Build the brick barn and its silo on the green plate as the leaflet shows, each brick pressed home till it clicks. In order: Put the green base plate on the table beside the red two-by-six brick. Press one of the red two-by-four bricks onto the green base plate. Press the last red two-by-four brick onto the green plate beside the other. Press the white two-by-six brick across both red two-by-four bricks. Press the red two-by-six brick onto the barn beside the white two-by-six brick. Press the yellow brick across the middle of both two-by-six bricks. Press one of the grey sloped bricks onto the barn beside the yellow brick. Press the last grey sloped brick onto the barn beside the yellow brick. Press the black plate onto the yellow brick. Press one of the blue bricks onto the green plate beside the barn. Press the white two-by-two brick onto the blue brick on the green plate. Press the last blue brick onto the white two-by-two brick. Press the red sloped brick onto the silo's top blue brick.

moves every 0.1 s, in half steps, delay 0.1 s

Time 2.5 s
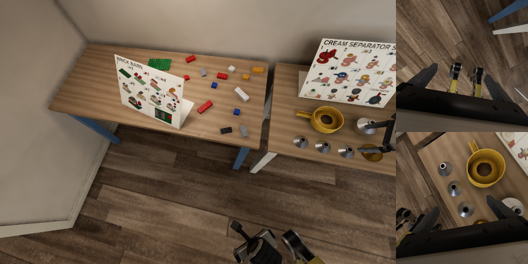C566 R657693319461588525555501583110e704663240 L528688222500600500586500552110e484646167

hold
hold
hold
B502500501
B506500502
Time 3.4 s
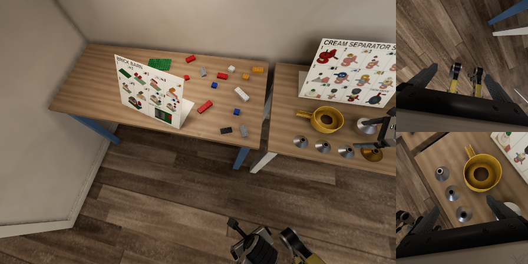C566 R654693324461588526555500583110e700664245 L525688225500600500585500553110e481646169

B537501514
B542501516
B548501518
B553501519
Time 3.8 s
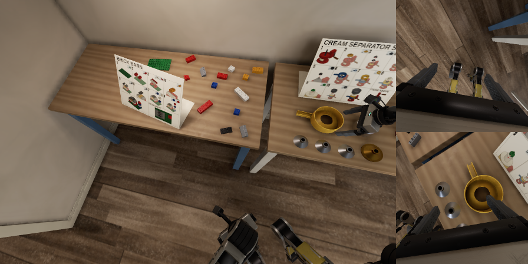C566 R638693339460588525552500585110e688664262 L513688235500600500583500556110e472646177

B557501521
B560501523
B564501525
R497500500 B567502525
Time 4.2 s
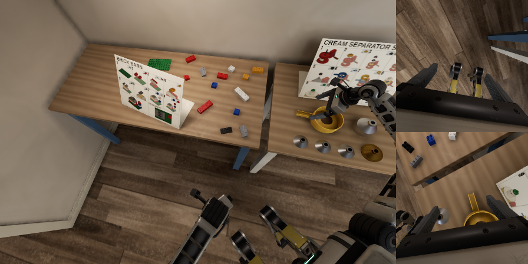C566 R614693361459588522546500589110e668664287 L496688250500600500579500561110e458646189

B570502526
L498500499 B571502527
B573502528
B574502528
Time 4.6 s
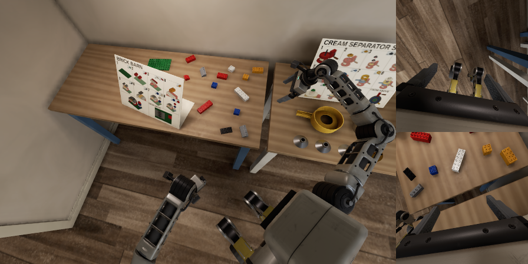C566 R581693386457588519539500592110e641664317 L472688266500600500574500567110e440646202

R500500500 B575502528
B574502528
B573502528
B572501527
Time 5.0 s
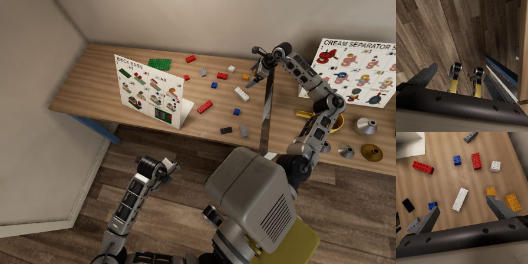C566 R544693410456588515531500595110e610664346 L446688281500600500568500573110e419646215

B571501527
B568502526
B565502525
B561501523
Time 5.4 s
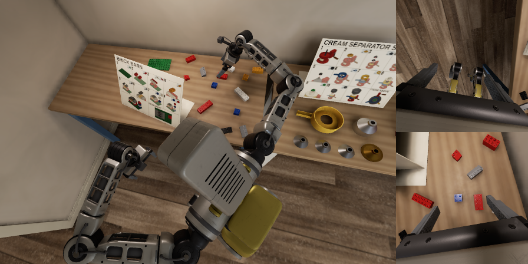C566 R507693430455588511524500597110e578664372 L419688294500600500562500579110e398646226

B558501522
B554501520
B549501518
R503500501 L501500502 B544501517
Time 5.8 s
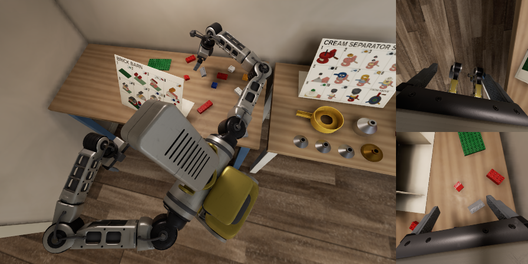C566 R475693444454588508517500599110e550664391 L397688302500600500557500582110e380646233

B539501515
B533500513
B527500510
B521500508
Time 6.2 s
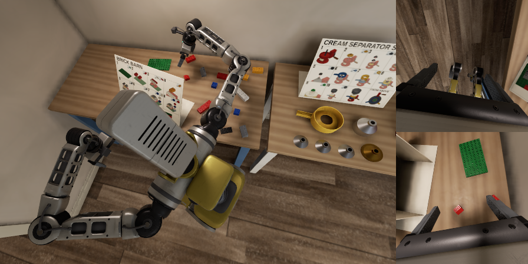C566 R453693453454588506513500599110e530664403 L381688307500600500553500585110e367646238

B515500505
B508500503
hold
hold
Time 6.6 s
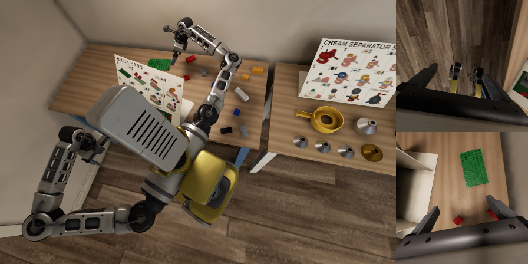C566 R444693456454588505511500599110e522664407 L375688309500600500551500586110e362646239

hold
hold
R492510510
R482524520
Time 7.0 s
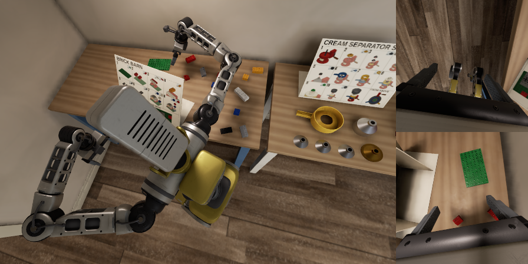C566 R445693456453588505511500599110e522664407 L375688309500600500551500586110e362646239

R470540532
R461548540500502500500
R455554545
R454558548
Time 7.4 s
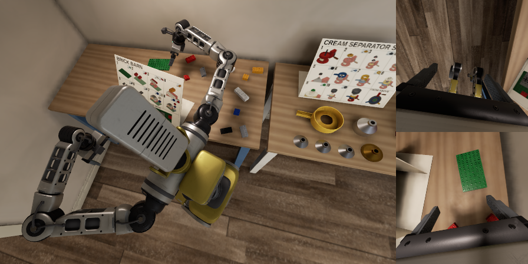C566 R439700462453588505511500599110e516662410 L375688309500600500551500586110e362646239

R457556549
R461550544
R470538532
R478526522500502500500
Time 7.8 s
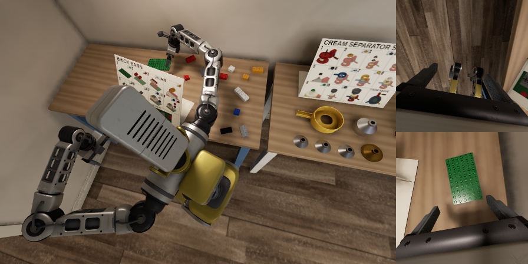C566 R429712472454588505512500599110e501662413 L375688309500600500551500586110e362646239

R488512512
hold
hold
hold
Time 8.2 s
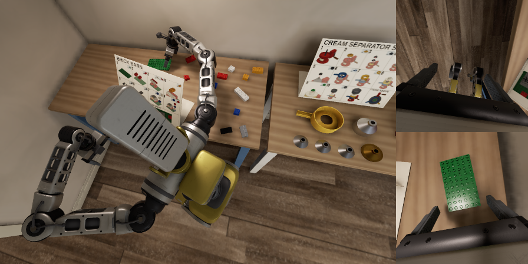C566 R426716475454588505512500599110e495664414 L375688309500600500551500586110e362646239

hold
R501518502
R501536502
R500542500
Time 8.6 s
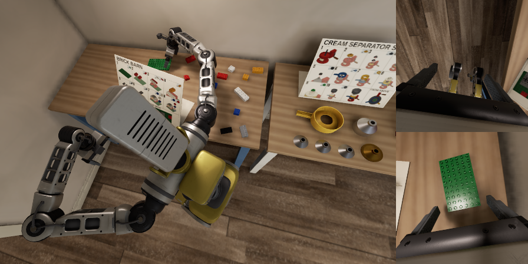C566 R427718475454588506513500599110e495664414 L375688309500600500551500586110e362646239

R500536500
R500528500
R500520500
R500510500
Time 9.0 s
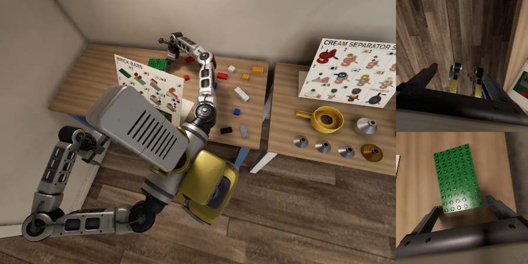C566 R427725475454588506512500599110e494667414 L375688309500600500551500586110e362646239

R500504500
R500502500
hold
R500500500500500500460
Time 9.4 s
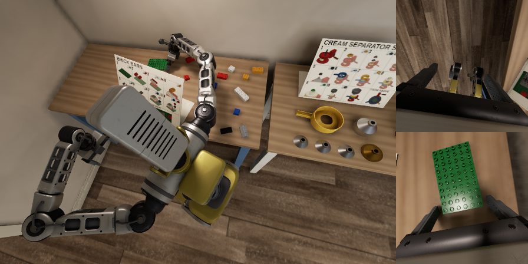C566 R427726475454588506512500599110e494667414 L375688309500600500551500586110e362646239

R500500500500500500460
R500500500500500500460
R500500500502500499490
R500500500500500500490
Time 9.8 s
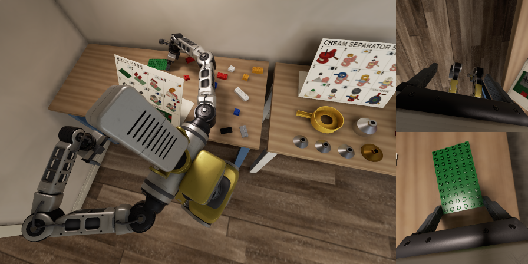C566 R427726475454588506512500599095e494667414 L375688309500600500551500586110e362646239

R500494500500500500490
R500488500
R500476500
R500472500
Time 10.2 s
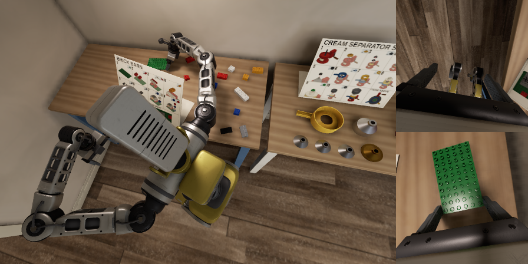C566 R427724475454589506512500599095e494667414 L375688309500600500551500586110e362646239

R500480500
R500492500
hold
hold
R510482497500494500500
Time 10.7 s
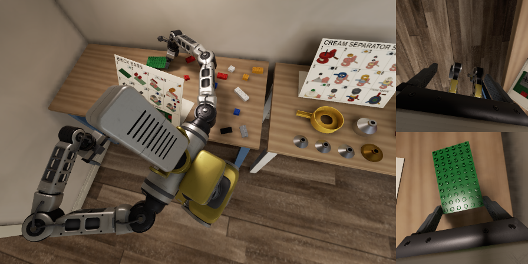C566 R427721475454588506512500599095e495666414 L375688309500600500551500586110e362646239

R524462493500488500500
R540440488501482502500
R552424481501478502500
R561418473500476500500
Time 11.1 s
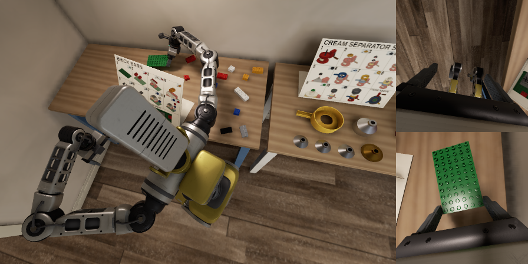C566 R431714474453588503505499600095e499664414 L375688309500600500551500586110e362646239

R567418467497474499500
R573424462497472499500
R578428456500474500500
R583434451500474500500
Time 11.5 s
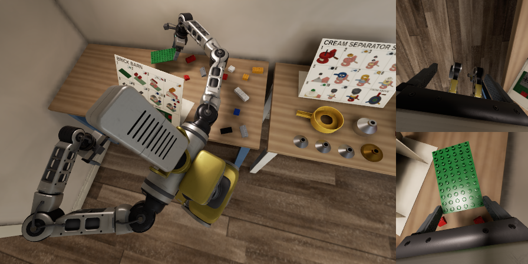C566 R445697467454588493486500599095e510661411 L375688309500600500551500586110e362646239

R582440447500474500500
R584450441497474499500
R581458440497474499500
R556472457500482500500
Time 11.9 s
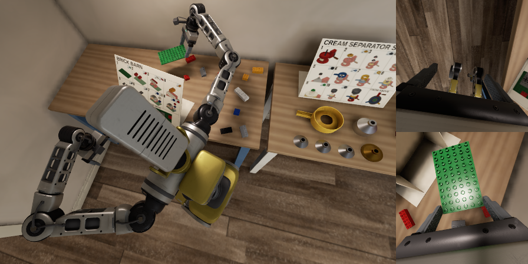C566 R463684456455588485468499595095e522663407 L375688309500600500551500586110e362646239

R528486476500490500500
R513496487
R513496490497496499500
R514496489500496500500
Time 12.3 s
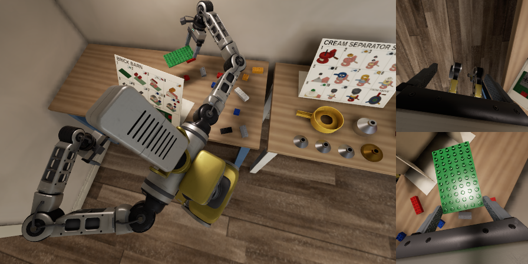C566 R472680450457588481459499591095e527665405 L375688309500600500551500586110e362646239

R513494487500496500500
R513494487500496500500
R514494489500496500500
R514496489500494500500
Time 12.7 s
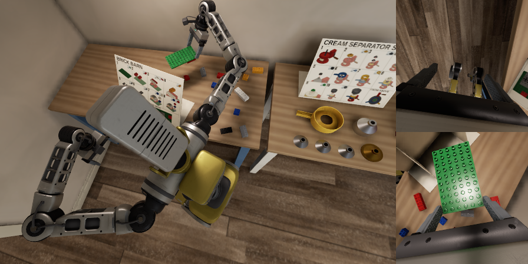C566 R475679447458588480456500590095e529666404 L375688309500600500551500586110e362646239

R513498487498494501500
R513498487498496501500
R514494489500496500500e514492492 Le500502500
R528492476500492500500e528484481 Le500500500
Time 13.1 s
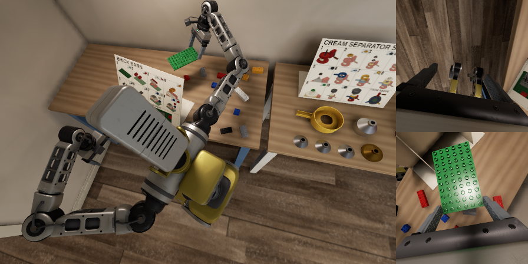C566 R478678445458588478453500588095e531667403 L375688309500600500551500586110e362646239

R547490458500486500500e547478465 Le500500500
R562486444500482500500e559472451
R570490433500478500500e563472442
R576498425498474501500e566472431
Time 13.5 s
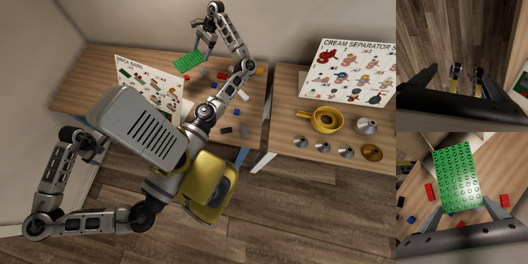C566 R487676437461588475445499584095e540663396 L375688309500600500551500586110e362646239

R579508418498474501500e567466416
R578516416497474499500e561454406
R573528415499474498500e550452403
R569538417500474500500e540456399
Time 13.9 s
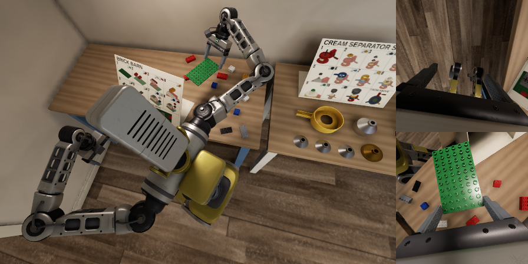C566 R503678420466588468431500572095e554655378 L375688309500600500551500586110e362646239

R563552421500474500500e533480411
R554566426498474501500e528508425
R540582439498474501500e521528446
R530594452500476500500
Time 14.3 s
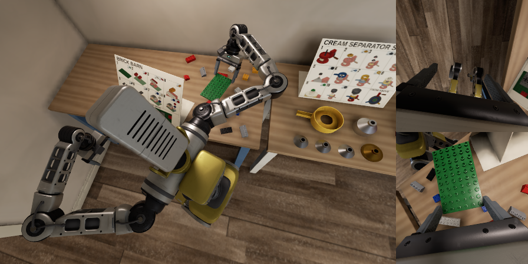C566 R516688403473588462418500557095e561651359 L375688309500600500551500586110e362646239

R519598470499480498500e508520479
R511596484499486498500e501498495
R505580492500492500500e499498503
R502556499
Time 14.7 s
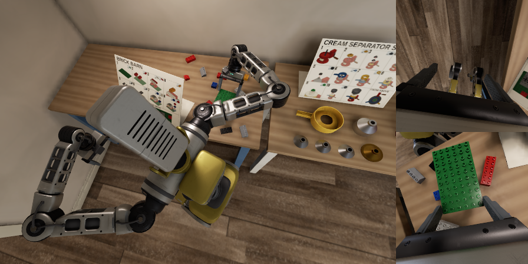C566 R521709395479588458410500544095e563655354 L375688309500600500551500586110e362646239

R501528502
hold
R500500500
hold
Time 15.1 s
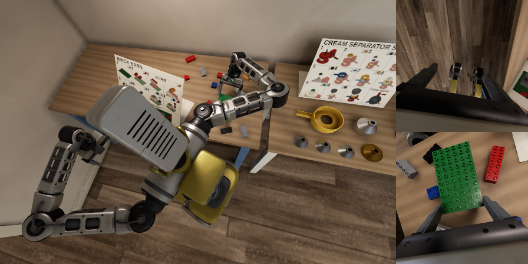C566 R521717395479588458410500543095e563656354 L375688309500600500551500586110e362646239

R498502501
R499516514499496498500
R498530529499492498500
R498536524500494500500
R499534510
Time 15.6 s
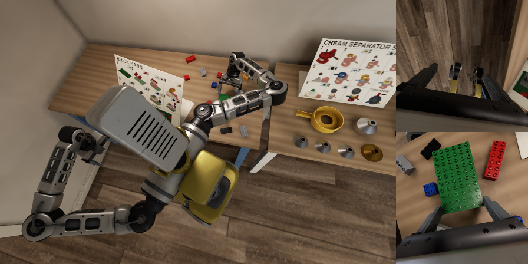C566 R521720398481588457409500541095e562656358 L375688309500600500551500586110e362646239

R500524500
R500516500
R500510500
hold
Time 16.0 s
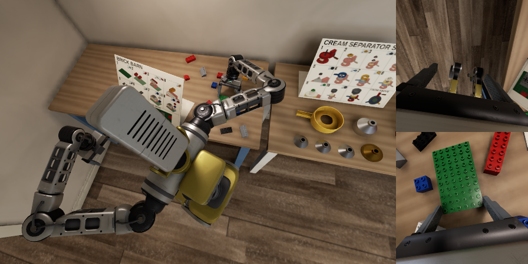C566 R521726399481588457408500540095e562658361 L375688309500600500551500586110e362646239

hold
R500502500500500500513
hold
hold
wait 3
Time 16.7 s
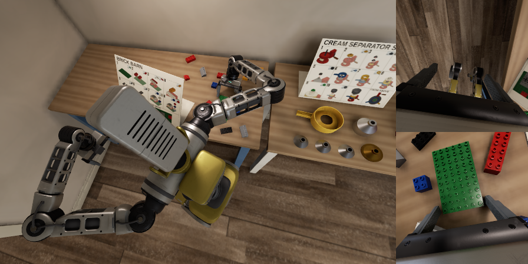C566 R521726399481588457408500540108e562658361 L375688309500600500551500586110e362646239

R502492499
R502474499
R494454506500504500500
R483434522502516499500e498490501
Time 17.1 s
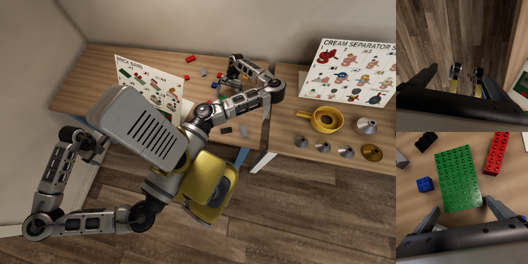C566 R521723399481588457408500540108e562657360 L375688309500600500551500586110e362646239

R469430542502534499493e495494512
R452442564502552499500
R439460581503566498493
R435472590502572496500
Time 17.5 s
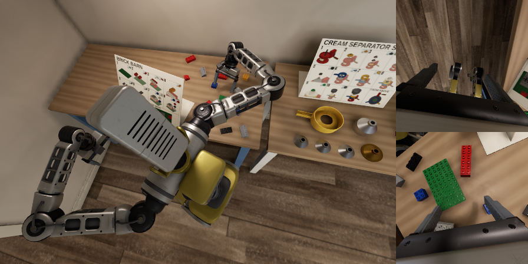C566 R513710410471589466424500565094e561655363 L375688309500600500551500586110e362646239

R434480593502572496493
R432486594503572498500
R435490594503572498500
R438494595502572496500e471498550
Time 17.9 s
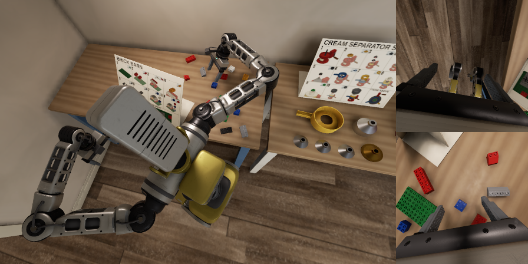C566 R499705429460591486467500595087e556653373 L375688309500600500551500586110e362646239

R438496595501572495500e465502555
R438500595501572495500
R439502597502572496500
R440504596501572497500
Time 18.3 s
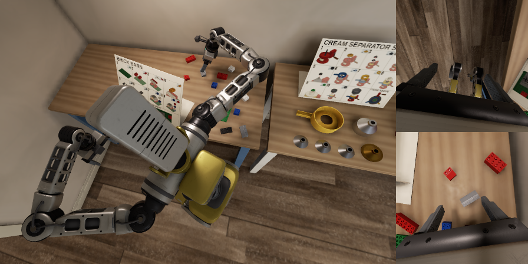C566 R485705450462592507520501598087e549653385 L375688309500600500551500586110e362646239

R442508595500572496500
R441512593500574496500
R444518589500572496500
R449526583498570497500
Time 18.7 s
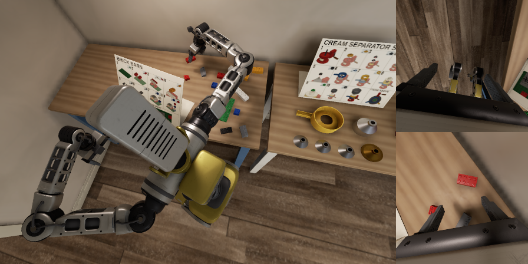C566 R473706469473593524567501574087e536658399 L375688309500600500551500586110e362646239

R462532569498562497500
R475534545501544497500
R488526523503524498500
R498514508502510499500
